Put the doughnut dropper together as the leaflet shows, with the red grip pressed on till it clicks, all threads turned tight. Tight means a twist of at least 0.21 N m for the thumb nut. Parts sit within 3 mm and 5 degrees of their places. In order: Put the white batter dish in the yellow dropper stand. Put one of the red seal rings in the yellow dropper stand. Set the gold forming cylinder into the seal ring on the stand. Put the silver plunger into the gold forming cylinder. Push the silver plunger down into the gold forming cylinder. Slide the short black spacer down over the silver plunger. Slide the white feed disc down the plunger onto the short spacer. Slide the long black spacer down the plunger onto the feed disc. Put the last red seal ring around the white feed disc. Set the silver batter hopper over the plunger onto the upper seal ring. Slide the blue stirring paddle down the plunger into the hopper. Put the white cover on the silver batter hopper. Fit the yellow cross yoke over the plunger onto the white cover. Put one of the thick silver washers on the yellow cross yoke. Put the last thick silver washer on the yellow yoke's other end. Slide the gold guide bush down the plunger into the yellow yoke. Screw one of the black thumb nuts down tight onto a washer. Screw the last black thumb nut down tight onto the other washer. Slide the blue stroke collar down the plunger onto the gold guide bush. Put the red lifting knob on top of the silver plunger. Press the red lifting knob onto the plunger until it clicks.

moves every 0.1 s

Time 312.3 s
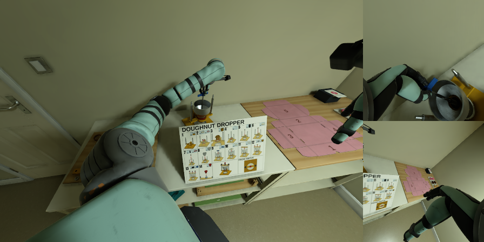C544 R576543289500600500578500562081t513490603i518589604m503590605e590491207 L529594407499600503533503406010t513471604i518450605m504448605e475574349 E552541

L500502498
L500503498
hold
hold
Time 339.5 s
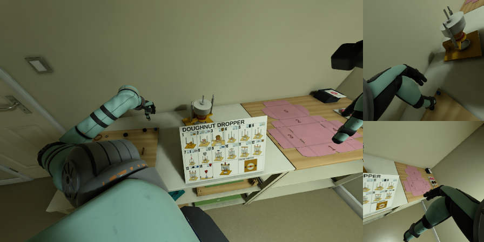C544 R577543289500600500578500562081t513490603i518589604m503590605e591491207 L453606371500600502478502402039t512487605i518435605m504435605e400582299 E552541

L453521478500495500500
L454520478500495501500
L454520478499495501500
L454521478499495500500e504511454
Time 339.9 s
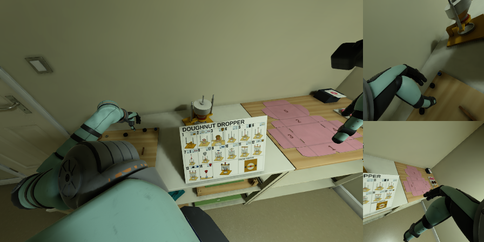C544 R577543289500600500578500562081t513490603i518589604m503590605e591491207 L432616362500600502486501401039t512487605i518435605m504435605e398588276 E552541

L454521478500496500500e508511457
L454520478500496501500e508507461
L455520478500495501500e508504466
L455520479500495500500e509503471
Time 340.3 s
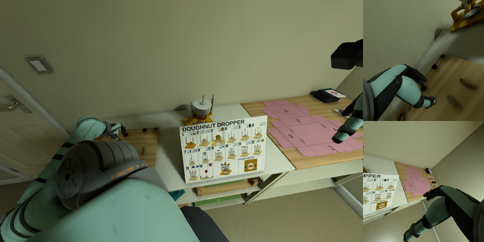C544 R577543289500600500578500562081t513490603i518589604m503590605e591491207 L412625352500600502492502400039t512487605i518435605m504435605e402592258 E552541

L455519479500495500500e510505476
L455520479500495501500e515513482
L455521479500495501500e515514487
L456520478500496500500e510507489
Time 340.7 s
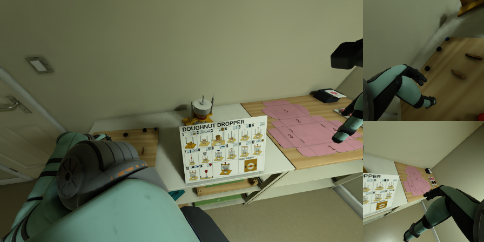C544 R577543289500600500578500562081t513490603i518589604m503590605e591491207 L392635343500600502499502400039t512487605i518435605m504435605e408596249 E552541

L457521476500496500500e506503491
L459522474500495501500e506502492
L463522473499493501500e507504493
L469520473499492500500
